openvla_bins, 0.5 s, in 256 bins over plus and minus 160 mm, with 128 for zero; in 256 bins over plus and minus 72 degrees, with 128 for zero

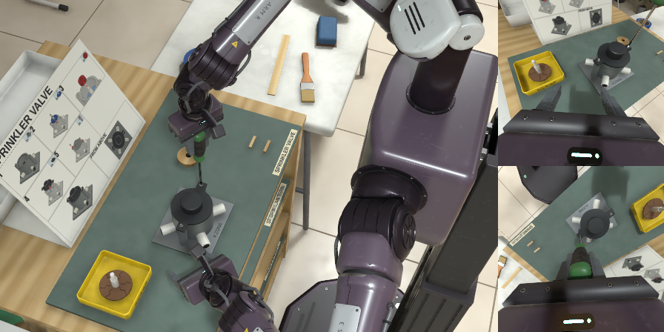R -115 -47 1480, -4 56 83, -78 50 -37, 29. L -126 218 1444, -45 -14 88, 82 -46 35, 76. Base. Camera 1434, 1 -58 -81

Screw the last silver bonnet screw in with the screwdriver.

130 130 133 127 166 182 1 128 128 128 128 128 128 175 128 128 128
